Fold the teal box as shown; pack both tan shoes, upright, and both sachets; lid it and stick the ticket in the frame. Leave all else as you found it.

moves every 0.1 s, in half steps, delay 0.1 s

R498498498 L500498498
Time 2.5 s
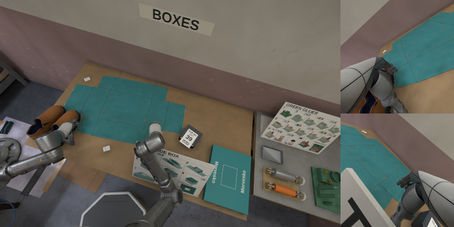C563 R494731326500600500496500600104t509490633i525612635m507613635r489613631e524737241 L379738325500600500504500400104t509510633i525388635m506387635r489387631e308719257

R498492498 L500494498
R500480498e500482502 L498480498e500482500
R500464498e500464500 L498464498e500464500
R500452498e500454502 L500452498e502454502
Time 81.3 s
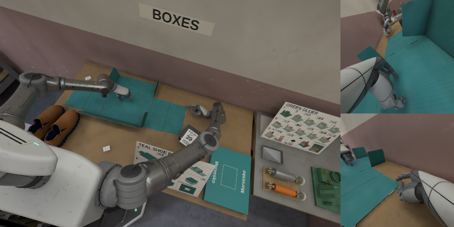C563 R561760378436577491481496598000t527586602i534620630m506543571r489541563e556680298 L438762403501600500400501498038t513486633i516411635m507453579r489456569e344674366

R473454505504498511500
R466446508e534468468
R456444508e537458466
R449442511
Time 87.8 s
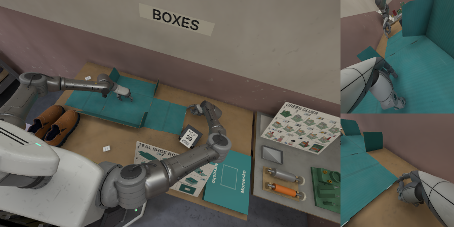C563 R563763378464592484483510598000t527586602i531618630m506543571r489541563e566666291 L438762403501600500400501498039t512487633i516411635m507453579r489456569e343674366

R490500498510496536500
R497500495506498521500i497499501
Ri494499501
R498498500i494499501
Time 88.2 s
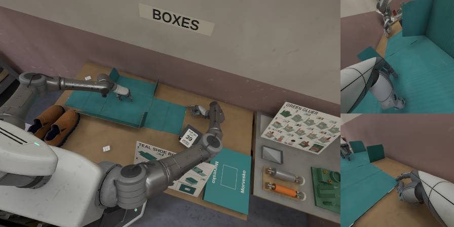C563 R562763378446584488481501598000t527586602i536620630m506543571r489541563e560677294 L438762403501600500400501498039t512487633i516411635m507453579r489456569e343674366

hold
R500496500498500498500
R508490499495498485500i499499500e510474502
R516484499493498472500e524450492
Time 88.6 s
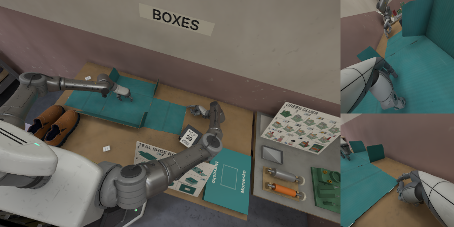C563 R563762378450586487480504598000t527586602i532619631m506543571r489541563e561675294 L438762403501600500400501498039t512487633i516411635m507453579r489456569e344674366

R511482498492500466500
R500486498490500464500
R496486501492500464500
R496486501492500464500
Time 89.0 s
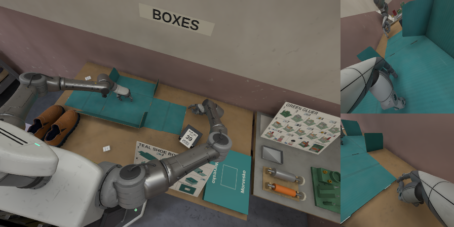C563 R565760377471594481482514597000t527586602i531618631m506543571r489541563e566665292 L438762403501600500400501498039t512487633i516411635m507453579r489456569e344674366

R496488499490500464500
R494490501492500464500
R489490502492500464500e490450533
R483492503490498464500e486464534
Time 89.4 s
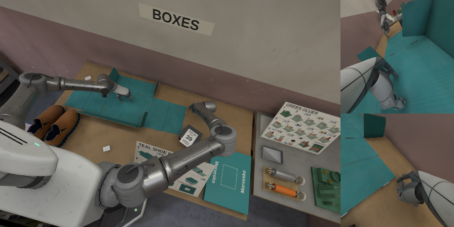C563 R566758377497597475488524596000t527586602i531618631m506543571r489541563e567651295 L438762403501600500400501498039t512487633i516411635m507453579r489456569e344674366

R483494505490498464500e485482528
R483494503492500464500
R481496505492500464500
R479502506492500464500
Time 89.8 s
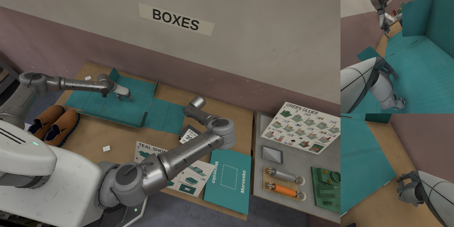C563 R563756377526591468496534594000t527586602i531618631m506543571r489541563e564646301 L438762403501600500400501498039t512487633i516411635m507453579r489456569e344674366

R480504507495500471500
R485508505496500479500
R487508504i500499501
R490508500
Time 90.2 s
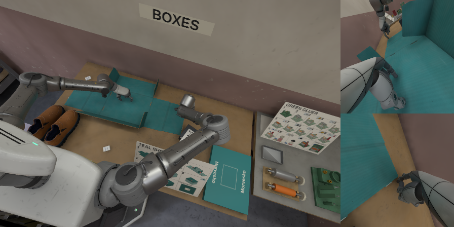C563 R561757379540585466502536593000t527586602i529616631m506543571r489541563e561649305 L438762403501600500400501498039t512487633i516411635m507453579r489456569e344674366

R490508500499498506500
R490508500500498512500i504504499
R494510499501500516500
R496510497502500523500i505506498
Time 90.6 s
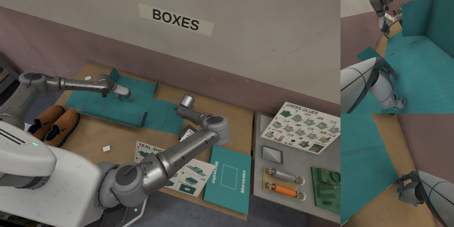C563 R559757379536588468500534594000t527586602i527615632m506543571r489541563e562649305 L438762403501600500400501498039t512487633i516411635m507453579r489456569e344674366

R499512496501498527500i506505498
R503514496503498527500i506505498
R503516496503498529500i507505498e503498494
R503516496502498533500i507506497e500498502
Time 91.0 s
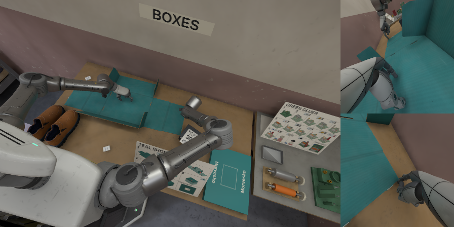C563 R560759379519594472494529595000t527586602i528617632m506543571r489541563e564649301 L438762403501600500400501498039t512487633i516411635m507453579r489456569e344674366

R503516496504498533500i508506497e497500508
R500518498504498531500e495508505
R500516500504498531500i509506497
R496516497503498529500i510507497
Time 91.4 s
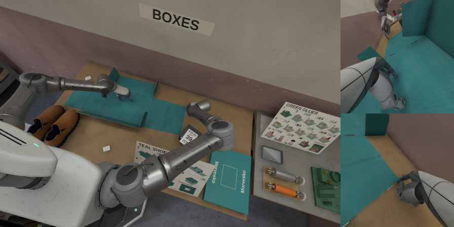C563 R561761379496597478488521597000t527586602i528617632m506543571r489541563e565648299 L438762403501600500400501498039t512488633i516411635m507453579r489456569e344674366

R492512499500496520500i510507497
Ri510507497
Ri511506497
hold
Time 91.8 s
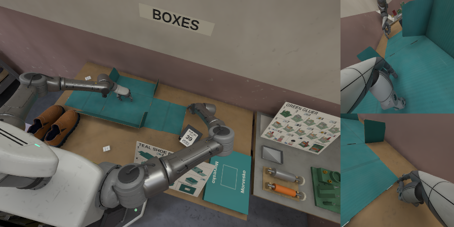C563 R562762378484597481486517598000t527586602i529618631m506543571r489541563e566654296 L438762403501600500400501498039t512488633i516412635m507453579r489456569e344674366

R485506503496496501500
R489510502500496512500i511505497
R492516501504494525500
R492518499504494531500
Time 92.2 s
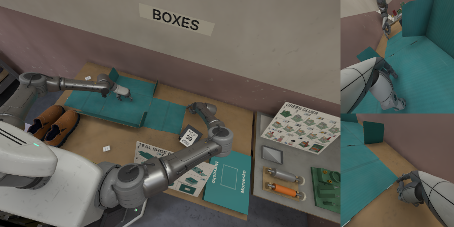C563 R562763379479596482486515598000t527586602i531619631m506543571r489541563e566656296 L438762403501600500400501498041t512489633i516412635m507453579r489456569e344674366

R490518498504494533500
R488516500506494534500i509504497
R490514500506496534500
R489512502506496532500i508502498
